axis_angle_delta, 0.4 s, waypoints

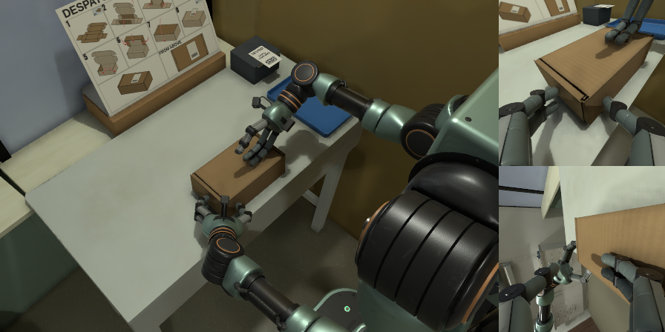R 516 5 116, 1 88 -48, 1 -48 -88, 61, tips 0 -42 145, 12 36 146, -12 36 147. L 483 116 42, 63 -58 -53, -72 -68 -11, 62, tips 0 38 145, 12 -41 146, -12 -41 146. Base. Camera 72 475 926, 41 -44 -80, -71 -70 3

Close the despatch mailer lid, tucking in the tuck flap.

right position: -0.1 0.1 -0.7; rotation: 0.85 0.53 0.03 0.8; gripper: 7.4; thumb: 0.0 0.0 0.0; index: 0.0 1.4 0.0; middle: 0.0 1.4 0.0
left position: 1.8 -0.2 -0.3; rotation: 0.58 -0.46 0.67 0.6; gripper: 6.4; thumb: 0.0 0.1 0.1; index: 0.0 0.1 0.0; middle: 0.0 0.1 0.0
base: 0.0 0.0 0.0
